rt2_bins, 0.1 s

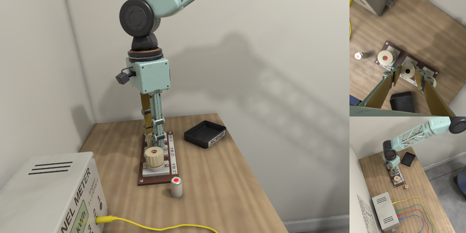R 1023 -236 70, 0 0 -100, 39 -92 0, 48. Camera 985 365 421, -4 -90 -43, -100 8 -6

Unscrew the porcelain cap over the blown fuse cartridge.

0 128 128 128 128 128 159 204
